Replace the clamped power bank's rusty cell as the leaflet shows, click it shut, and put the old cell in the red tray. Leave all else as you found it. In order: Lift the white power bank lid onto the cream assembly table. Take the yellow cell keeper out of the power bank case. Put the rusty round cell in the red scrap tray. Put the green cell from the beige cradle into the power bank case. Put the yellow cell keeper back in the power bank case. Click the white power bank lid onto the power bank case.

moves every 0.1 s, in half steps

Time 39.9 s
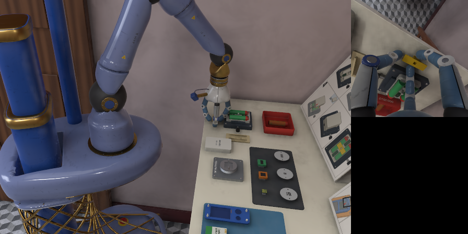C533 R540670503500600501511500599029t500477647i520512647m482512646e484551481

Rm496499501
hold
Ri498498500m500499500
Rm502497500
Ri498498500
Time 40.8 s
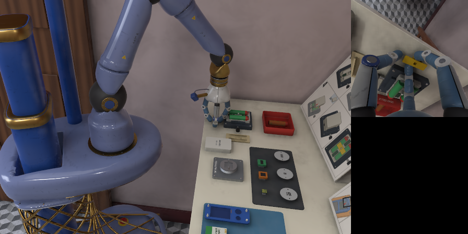C533 R540670503500600500511500599023t500477647i516509647m485507646e485551482

hold
Ri496498499m504501500
Ri496498499
Ri495498498m505502500
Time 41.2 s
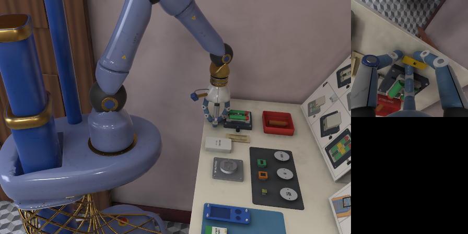C533 R540670503500600500511500599021t500477647i515508647m485508647e485551482

Rm505501499
Ri494498498m506501499
R500498500i494499498m506500498
R500484500
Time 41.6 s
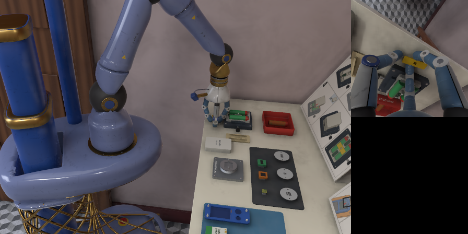C533 R540670503500600500511500599021t500477647i514507647m486509648e484551481

R502468500
R510454500
R522450500
R548464503
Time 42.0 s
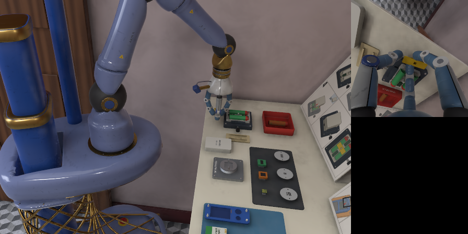C533 R542661503500600501511499599021t500477647i514507647m486509648e481549480

R570484507500502500500
R574496508500504500500
R562500505500504500500
R546502503
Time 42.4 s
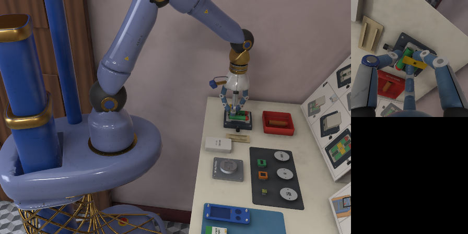C533 R556659504499600500513500599021t500477647i514507647m486509648e491553482

R534504503
R516502502
hold
R500500500
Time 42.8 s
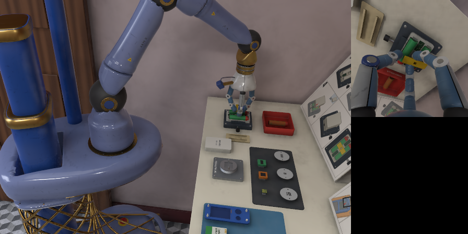C533 R561660505499600500514500599021t500477647i514507647m486509648e494555483

hold
hold
hold
R498504498502516498500
R498510498502526498500
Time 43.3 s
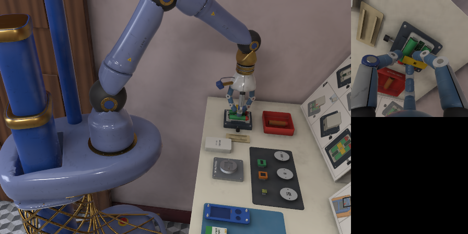C533 R561660504500600501518499598021t500477647i514507647m486509648e494555483

R500510498502520500500
R500508498
R500508498
R500510500e502502510
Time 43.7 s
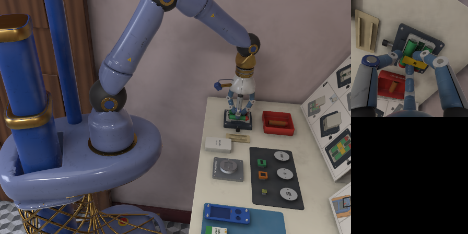C533 R560662504500600502527498596021t500477647i514507647m486509648e494556483

R500512500e502502510
R500512502
hold
hold
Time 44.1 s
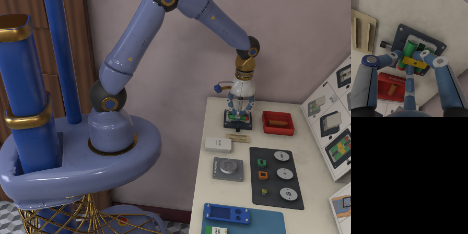C533 R561664504500600502526498596021t500477647i514507647m486509647e495556484

hold
Ri497500499m503500499
Ri500499500m501500500
Rt500499500i501501500m499500500
Rt500498500i501501500m498501500
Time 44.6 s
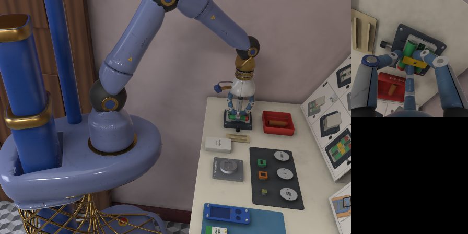C533 R561664504500600502526498596022t500477647i516507648m486509648e495556484

Rt500497500i502502500
Rt500496500i502502500m497502500
Rt500495500i507505499m491505499
Rt500498500m490504499
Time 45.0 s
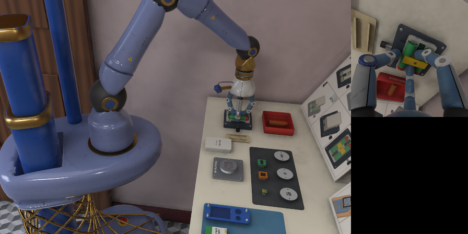C533 R560664504500600502526498596028t500473647i518509647m484511647e495556484

Rt500501500i504503499m494502499
Rt500503500m499500500
Ri500501500
hold
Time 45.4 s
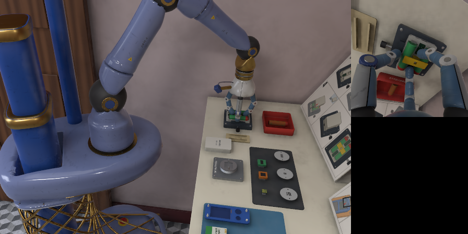C533 R561664504500600502526498596036t500474647i522512646m477513647e495556484

hold
R498480496t500497500i503503500m498501500
R496462490t500491500i509506500m493504500
R486464478500504500500t500486500i513508500m488507500
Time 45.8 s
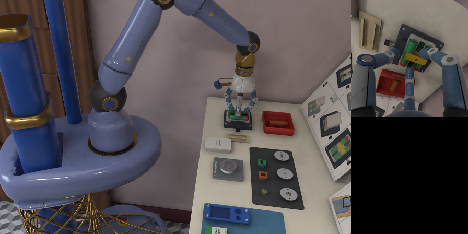C533 R560659503500600502527498596047t500468647i527516646m474515647e493555483

R477476466500512500500t500484500i515508500m485508500
R467486451500528500500t500483500i515509500m484509500
R459494443498544500500t500483500i515509500m484509500
R455498439498562502500t500483500i516509500m484509500
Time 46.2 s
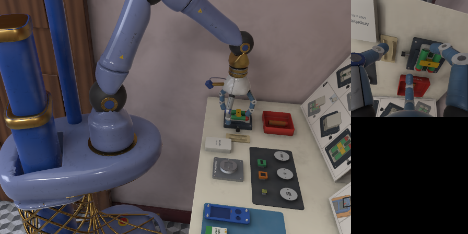C533 R552657492501600501550498587090t500447647i546526647m455526647e485550480

R457500437500576502500t500485500i514508500m486508500
R457500437500582502500
R457500439498584502500
R459500443498586504500
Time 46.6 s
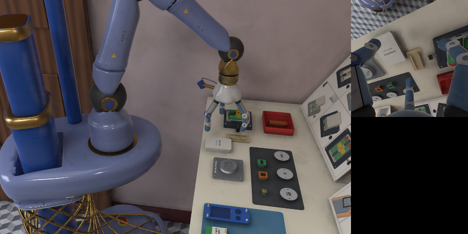C533 R543657479501600500591499542114t500435647i557533647m444532647e476547477

R463500447500584504500
R471502455500574502500
R475506463500562502500
R483510476498542502500
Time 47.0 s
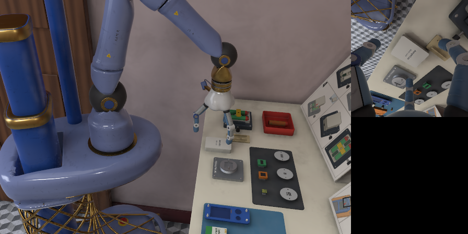C533 R537657471500600501600500496115t500435647i557533647m443532647e472546474

R488510484498524502500
R494508492500510500500
R498502496500504500500
R500500500
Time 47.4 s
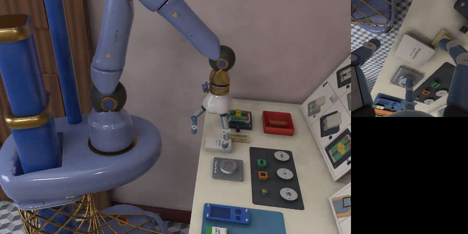C533 R536659469500600500599500485115t500435647i557533647m443532647e471546474

hold
hold
hold
R502516500500498500500t500507500i495497500m504498500
R504532500500496500500t500512500i491495500m509495500
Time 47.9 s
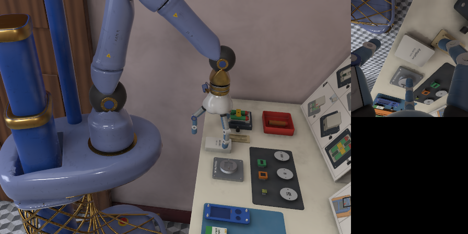C533 R536660469500600500599500485113t500436647i556532647m444532647e473546474

R504540500t500511500i490494500m509495500
R502536500t500507500i490494500m509495500
R500528500i490494500m509495500
R500520502t500503500i490494500m510494500
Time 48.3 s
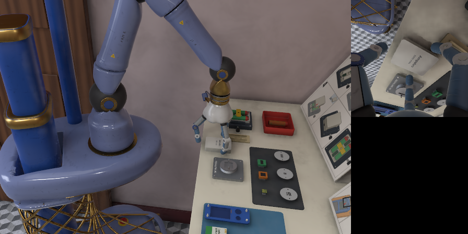C533 R536668469499600500599501486087t500447647i544525647m455526647e479548475

R500514502t500505500i490494500m510494500
R500508500t500507500i490494500m510494500
Rt500510500i495498500m505497500
Rt500512500i500501500m500500499
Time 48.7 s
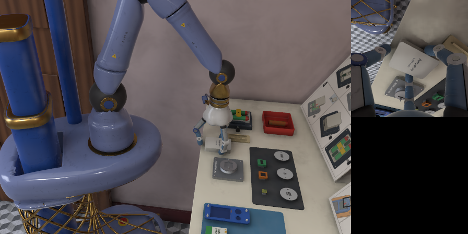C533 R536670469500600500599500486069t500455647i535519647m463521647e480548476

Rt500502499i494498498m506497498
Rt500509497i481490494m519490494
Rt500520493i467482486m533482487
R500500500t500529489i459479478m541478479
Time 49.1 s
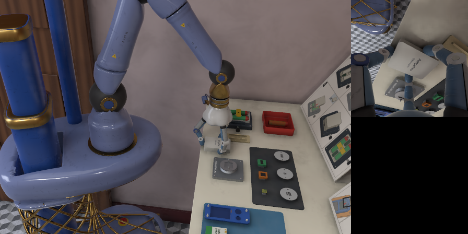C533 R536670469500600500599500486061t500462646i534516646m465517646e480548476

Rm540480479
Rt500527490
Ri460481479
Rt500526491m540481480
Rt500525491
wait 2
R500484500i461482479m540482480
R500466500
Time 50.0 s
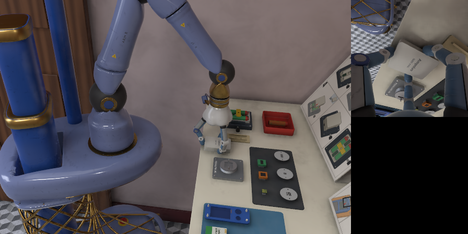C533 R536669469500600500599500486060t500462645i533516646m465517646e479548475

R502446506
R510438516
R525450545500500500500
R543472571
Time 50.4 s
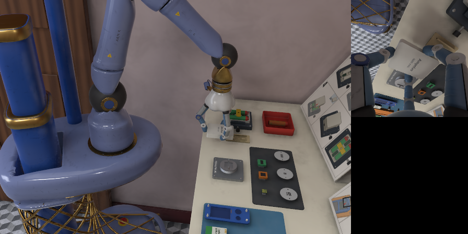C533 R539658473500600500599500486060t500462645i533516646m465517646e473546475

R552490587
R552498591
R550500589i460483479
R548500587
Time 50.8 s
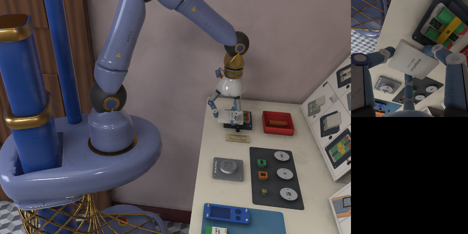C533 R550656492499600499599501486060t500462645i533516646m465517646e482550482

R544502577
R539504565
R527510547
R515514528
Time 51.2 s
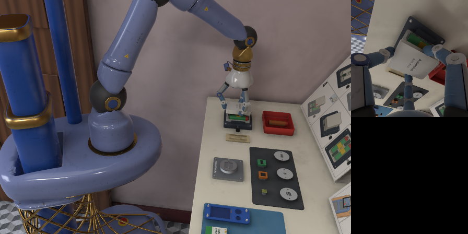C533 R558658506499600499599501486060t500463645i533517646m465517646e490554488

R508510514
hold
hold
Rm541482479
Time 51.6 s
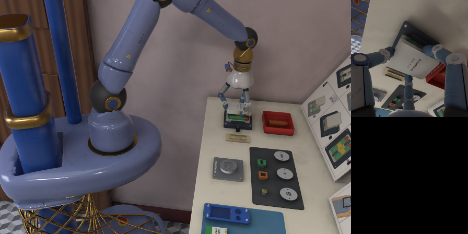C533 R559659508500600500599500486060t500463645i533517646m465517646e491555489

R500500498
R500508498500502500500
R498518500500504498500
R498520500i459483478m541483479
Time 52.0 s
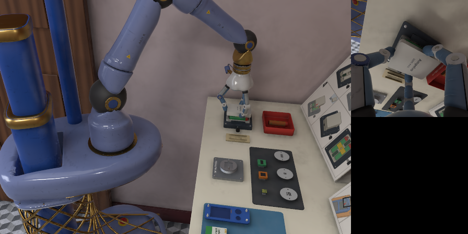C533 R559661508501600500599499485060t500463645i533517646m465518646e491555489

R500518500
R500516500
R500514500
R500512500
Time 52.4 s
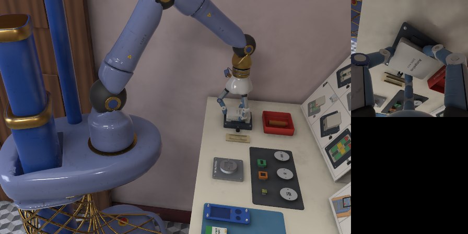C533 R559665508501600500599499485060t500463645i533517646m465518646e493556490

R500512500
R500512500
hold
R500504498
R500500498
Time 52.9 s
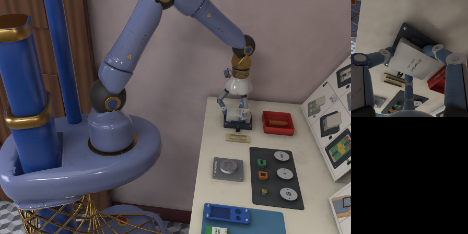C533 R559665508501600500599499485060t500463645i533517646m465518646e493556490

R500496500t500524492i458483478m542482479
R500494500
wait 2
R500496498t500512497i477490492m523490493
R500498498t500500499i499500500m501500500
Rt500499500i501500500m499500500
Rt500499500i500501500m499501500
Rt500499500i500501500m499501500
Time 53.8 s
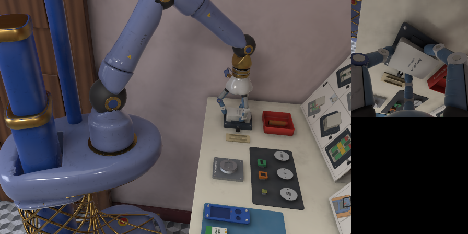C533 R559664508501600500599499485065t500460645i536518646m463519646e493556490

R500498500t500498500i501501500m499501500
R500490500t500491500i507506500m493505500
R500478500t500486501i514511500m489508500
R496458498t500485501i514510500m488508500
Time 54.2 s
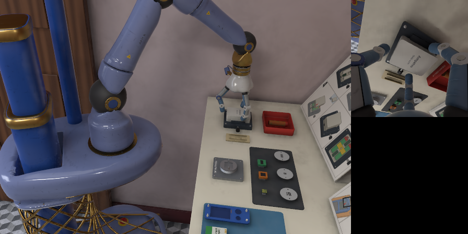C533 R559661508501600500599499485087t500449646i545525647m455525646e492555489

R494440496i508506500m492506500
R490422492
R486414490500500502500
R482422488
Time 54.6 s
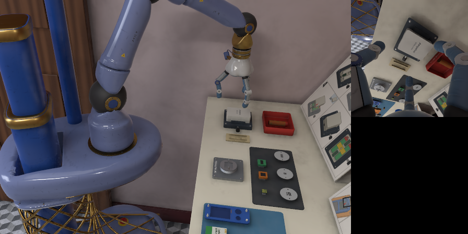C533 R556645506501600500599499485100t500442646i550529647m450529646e484551486

R484434488500498502500
R488450490
R490464494500500502500
R496482498
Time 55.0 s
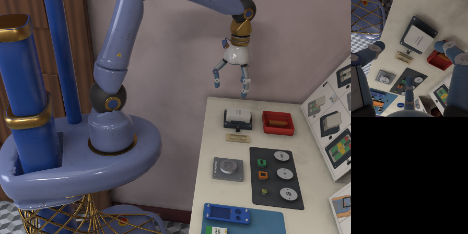C533 R554635504500600500599500485100t500442646i550529647m450529646e478549483

hold
R500500500
hold
hold
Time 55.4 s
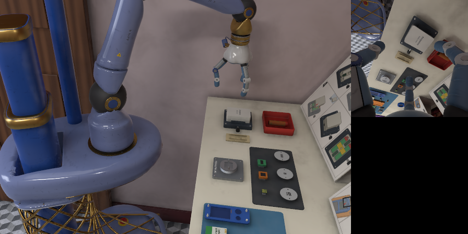C533 R554635504500600500599500485100t500442646i550529647m450529646e478549483

hold
hold
hold
hold
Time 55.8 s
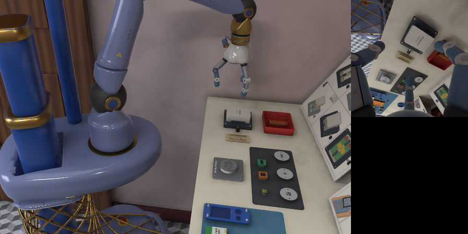C533 R554635504500600500599500485100t500442646i550529647m450529646e478549483

hold
hold
hold
hold
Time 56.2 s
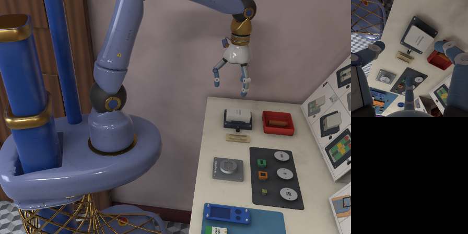C533 R554635504500600500599500485100t500442646i550529647m450529646e478549483

done
